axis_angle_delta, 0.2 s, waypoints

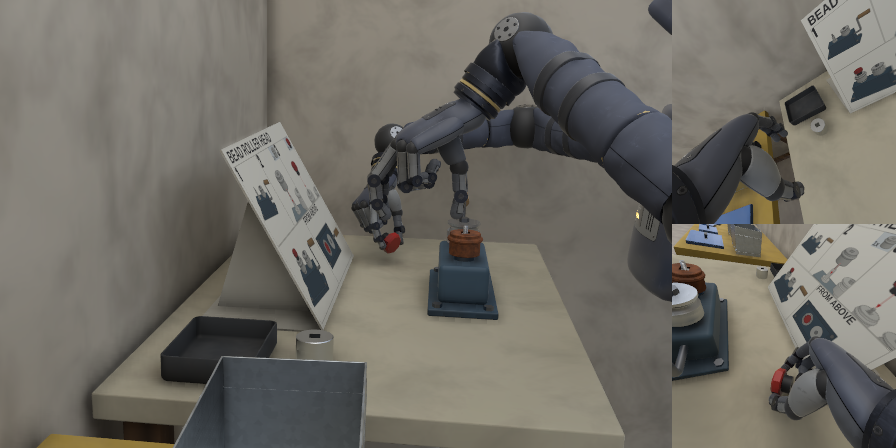R 532 -228 848, -31 23 -92, 59 80 1, 23, tips 15 20 124, 15 71 125, 6 45 63, -10 43 56, -22 42 51. L 472 299 1022, 0 0 -100, -99 -15 0, 72, tips 15 -3 124, 24 -90 125, 6 -91 125, -10 -40 66, -21 -39 59. Camera 465 1237 1215, 11 -97 -22, -99 -12 2

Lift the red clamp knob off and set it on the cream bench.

right position: 0.0 -0.1 -0.1; rotation: 0.37 0.43 -0.82 17.6; gripper: 0.8; thumb: 0.1 1.6 -0.3; index: 0.2 -1.5 -0.3; middle: 0.0 0.0 0.0; ring: 0.0 -0.1 0.0; little: 0.1 -0.1 0.0
left position: 0.0 0.0 0.0; gripper: 7.2; thumb: 0.0 0.0 0.0; index: 0.0 0.0 0.0; middle: 0.0 0.0 0.0; ring: 0.0 0.0 0.0; little: 0.0 0.0 0.0
